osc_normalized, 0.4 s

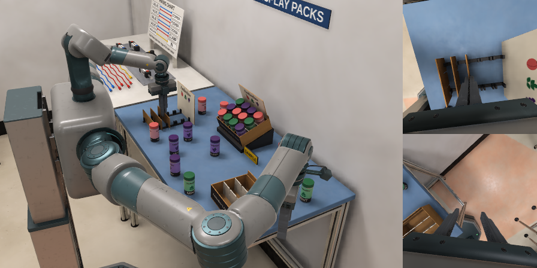R 523 -437 198, 0 0 -100, -63 -77 0, 66. L 430 566 54, 0 0 -100, 99 15 0, 2. Base. Camera 24 -1156 1025, 28 80 -53, 94 -33 0

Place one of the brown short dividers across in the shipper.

[0.000, 0.000, 0.000, 0.000, 0.000, 0.000, -0.03, 0.010, -0.052, 0.434, -0.004, -0.009, -0.032, 1.00, 0.000, 0.000, 0.000]
